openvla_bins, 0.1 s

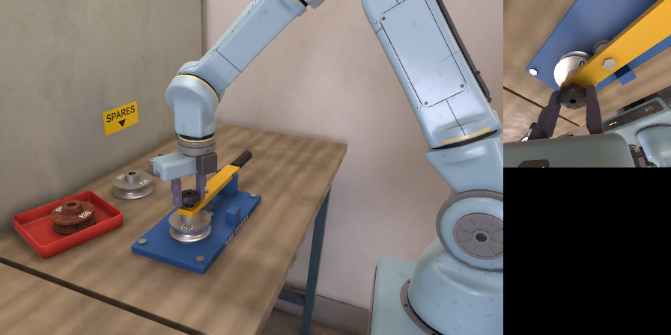R -101 49 718, -4 90 43, 78 -24 58, 37. Base. Camera 446, 4 -91 -42

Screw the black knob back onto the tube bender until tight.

128 128 129 128 128 128 4 128 128 128
